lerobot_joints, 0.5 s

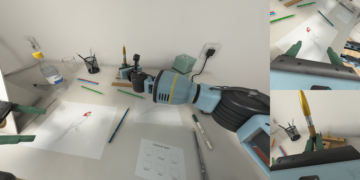R joints 123 5 -95 74 -4 -39 -85, 745 131 105, 86 50 -10, 50 -86 -2, 10. L joints 102 117 -69 133 -38 50 -67, 360 355 81, 34 -69 -64, -89 -45 1, 88. Torso joints 207. Base. Camera 258 10 368, 73 9 -68, 12 -99 0
{"right_j1.pos": 122.8, "right_j2.pos": 4.6, "right_j3.pos": -94.8, "right_j4.pos": 73.8, "right_j5.pos": -3.6, "right_j6.pos": -39.1, "right_j7.pos": -85.4, "right_grip.pos": 9, "left_j1.pos": 101.5, "left_j2.pos": 117.1, "left_j3.pos": -69.1, "left_j4.pos": 133.0, "left_j5.pos": -37.6, "left_j6.pos": 50.1, "left_j7.pos": -67.0, "left_grip.pos": 80, "t1.pos": 206.8, "forward.pos": 0.0, "left.pos": 0.0, "turn_left.pos": 0.0}

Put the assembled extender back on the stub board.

{"right_j1.pos": 122.9, "right_j2.pos": 3.6, "right_j3.pos": -94.6, "right_j4.pos": 69.3, "right_j5.pos": -3.5, "right_j6.pos": -35.5, "right_j7.pos": -85.5, "right_grip.pos": 0, "left_j1.pos": 101.5, "left_j2.pos": 117.0, "left_j3.pos": -69.1, "left_j4.pos": 133.0, "left_j5.pos": -37.6, "left_j6.pos": 50.1, "left_j7.pos": -67.0, "left_grip.pos": 80, "t1.pos": 206.8, "forward.pos": 0.0, "left.pos": -0.1, "turn_left.pos": 0.0}
